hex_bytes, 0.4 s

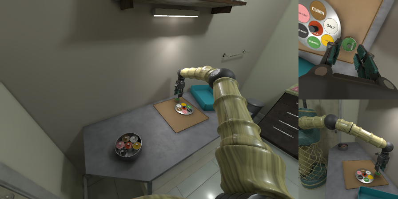R 301 616 956, -1 100 0, -46 0 89, 46. Base. Camera 718, 0 58 81, 100 0 0

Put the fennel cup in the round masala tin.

7ED80081A800800800960800800800
